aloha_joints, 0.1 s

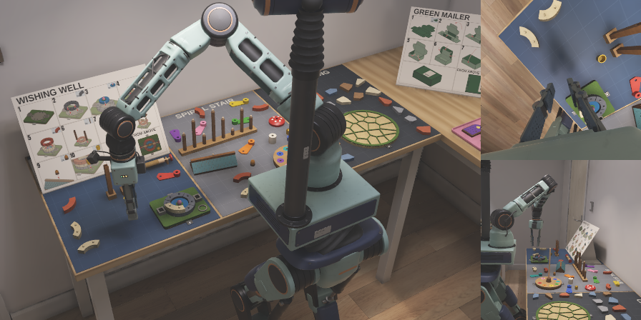R joints -24 52 59 102 -52 59 35, 235 448 893, 0 -1 -100, 93 -36 0, 33. Torso joints 356. Base. Camera -903 734 1957, 69 -38 -62, -48 -88 0
[-0.419, 0.905, 1.035, 1.789, -0.915, 1.029, 0.617, 0.24, 0.356, 0.000, 0.000, 0.000]

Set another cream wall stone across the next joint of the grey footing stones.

[-0.505, 0.986, 1.040, 1.643, -0.950, 1.094, 0.465, 0.24, 0.356, 0.000, 0.000, 0.000]
